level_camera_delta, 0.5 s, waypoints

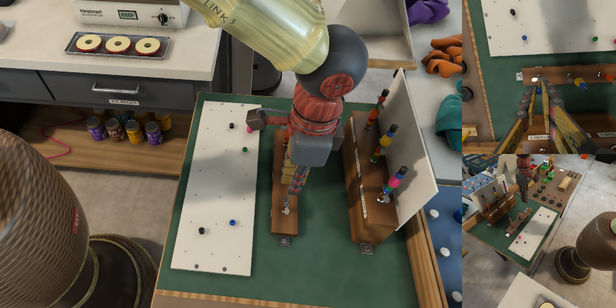R 114 529 305, 0 100 0, 10 0 99, 11. Camera 665, 0 82 57, 100 1 0

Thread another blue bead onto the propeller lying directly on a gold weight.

R500556500500500500498
